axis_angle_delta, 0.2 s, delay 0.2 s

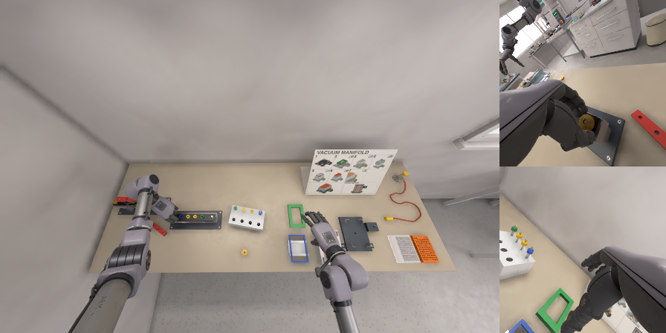R 325 -255 208, 33 9 -94, 91 25 34, 96, tips 15 -12 123, 26 105 124, 5 106 125, -16 106 122, -40 102 103. L 399 399 107, 0 0 -100, 60 80 0, 35, tips 15 -22 125, 23 -72 125, 5 -71 125, -11 -40 65, -27 -38 59. Base. Head 0 62. Camera 224 0 968, 47 0 -88, 0 -100 0

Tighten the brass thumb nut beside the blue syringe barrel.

right rotation: -0.13 -0.98 -0.15 0.1; thumb: 0.0 0.0 0.0
left position: 0.0 -0.1 0.0; rotation: 0.00 0.00 1.00 28.8; thumb: 0.0 0.0 0.0; index: 0.0 0.0 0.0; middle: 0.0 0.0 0.0; ring: 0.0 0.0 0.0; little: 0.0 0.0 0.0
base: 0.0 0.0 0.0
